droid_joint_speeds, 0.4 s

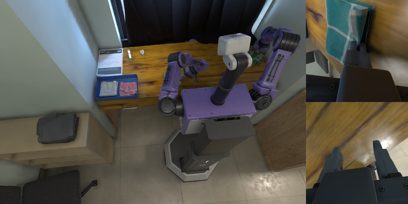R joints 148 15 -22 93 16 -62 26, 494 -455 161, -1 0 -100, -57 -82 0, 56. L joints 105 -15 39 75 -34 -110 107, 471 90 22, 2 74 -67, -2 -67 -74, 3. Torso joints 666. Base. Camera -342 318 1179, 47 0 -88, -8 -100 -4

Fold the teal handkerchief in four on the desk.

[0.00, 0.00, 0.00, 0.00, 0.00, 0.00, 0.00, 0.41, 0.19, 0.09, -0.07, 0.21, 0.06, -0.05, 0.01, 0.96, 0.000, 0.000, 0.000, 0.000]
